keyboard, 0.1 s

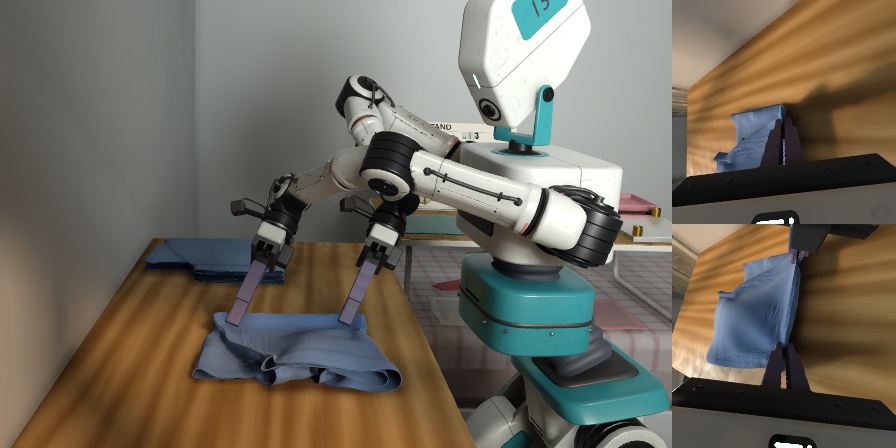R 36 475 1371, -37 77 -53, -9 53 84, 8. L -158 476 1350, -35 78 -52, -9 53 84, 4. Base. Camera 1288, 1 22 98, 100 -4 0

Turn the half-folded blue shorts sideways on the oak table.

R> z10 L> z12
